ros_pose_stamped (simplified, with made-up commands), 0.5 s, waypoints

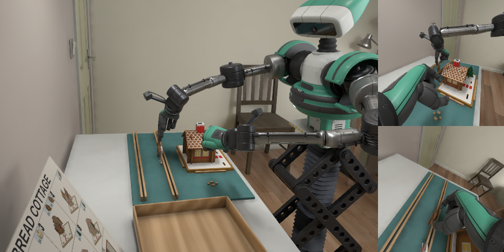R 632 -102 915, 20 -2 -98, -7 -100 0, 21, tips 15 22 125, 15 72 125, 7 44 74, -10 40 66, -21 39 60. L 468 140 966, -26 -64 -72, -72 63 -30, 26, tips 15 -18 124, 15 -75 126, 6 -44 74, -10 -40 66, -21 -39 59. Base. Camera 788 1154 1387, -20 -93 -32, -98 20 5
right_pose: {position: {x: 0.6318, y: -0.1021, z: 0.9151}, orientation: {x: 0.994, y: -0.035, z: 0.103, w: 0.004}}
right_gripper: {position: 0.0210}
right_thumb: {thumb_x: 0.0153, thumb_y: 0.0216, thumb_z: 0.1246}
right_index: {index_x: 0.0153, index_y: 0.0716, index_z: 0.1252}
right_middle: {middle_x: 0.0066, middle_y: 0.0436, middle_z: 0.0739}
right_ring: {ring_x: -0.0097, ring_y: 0.0403, ring_z: 0.0657}
right_little: {little_x: -0.0214, little_y: 0.0395, little_z: 0.0596}
left_pose: {position: {x: 0.4677, y: 0.1397, z: 0.9665}, orientation: {x: 0.336, y: -0.865, z: 0.272, w: 0.255}}
left_gripper: {position: 0.0261}
left_thumb: {thumb_x: 0.0151, thumb_y: -0.0185, thumb_z: 0.1242}
left_index: {index_x: 0.0148, index_y: -0.0751, index_z: 0.1256}
left_middle: {middle_x: 0.0059, middle_y: -0.0440, middle_z: 0.0743}
left_ring: {ring_x: -0.0099, ring_y: -0.0404, ring_z: 0.0656}
left_little: {little_x: -0.0211, little_y: -0.0389, little_z: 0.0593}
base: {forward: 0.0000, left: 0.0000, turn_left: 0.000}

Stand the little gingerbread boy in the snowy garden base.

right_pose: {position: {x: 0.6367, y: -0.1021, z: 0.8954}, orientation: {x: 0.994, y: -0.031, z: 0.103, w: 0.004}}
right_gripper: {position: 0.0090}
right_thumb: {thumb_x: 0.0154, thumb_y: 0.0314, thumb_z: 0.1246}
right_index: {index_x: 0.0154, index_y: 0.0652, index_z: 0.1253}
right_middle: {middle_x: 0.0064, middle_y: 0.0435, middle_z: 0.0731}
right_ring: {ring_x: -0.0098, ring_y: 0.0404, ring_z: 0.0659}
right_little: {little_x: -0.0214, little_y: 0.0395, little_z: 0.0591}
left_pose: {position: {x: 0.4683, y: 0.1394, z: 0.9671}, orientation: {x: 0.336, y: -0.865, z: 0.272, w: 0.255}}
left_gripper: {position: 0.0266}
left_thumb: {thumb_x: 0.0150, thumb_y: -0.0187, thumb_z: 0.1242}
left_index: {index_x: 0.0146, index_y: -0.0749, index_z: 0.1256}
left_middle: {middle_x: 0.0056, middle_y: -0.0435, middle_z: 0.0748}
left_ring: {ring_x: -0.0100, ring_y: -0.0403, ring_z: 0.0659}
left_little: {little_x: -0.0210, little_y: -0.0395, little_z: 0.0586}
base: {forward: -0.0001, left: -0.0005, turn_left: 0.000}
